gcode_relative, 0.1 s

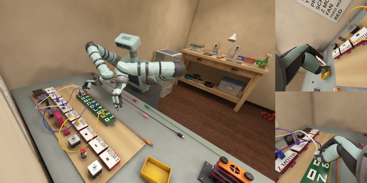R 582 -41 85, 69 -1 -72, -1 -100 0, 5, tips 14 26 104, 13 49 105, 6 38 53. L 584 330 180, 9 42 -90, -87 -40 -28, 18, tips 13 -18 104, 13 -60 106, 6 -37 62. Base. Camera 911 686 565, -68 -53 -51, -67 74 12

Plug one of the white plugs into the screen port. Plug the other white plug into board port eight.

T1 G91 G1 X0.9 Y-0.6 Z-3.8 A-0.2 B-0.5 C0.4 S0.0
